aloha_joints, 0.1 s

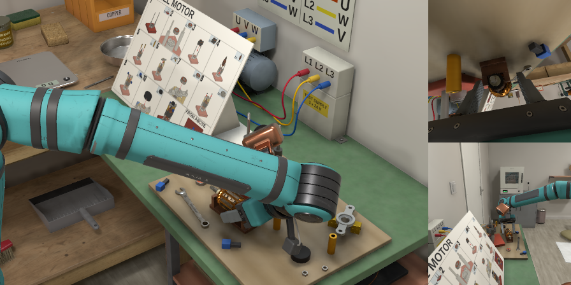R joints 25 7 103 36 104 -134, 604 -111 45, -22 73 -65, -96 -29 0, 63. Camera 175 -961 853, 33 76 -56, 92 -40 0
[0.432, 0.129, 1.803, 0.627, 1.818, -2.340, 0.57]

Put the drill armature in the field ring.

[0.431, 0.132, 1.805, 0.628, 1.817, -2.343, 0.57]
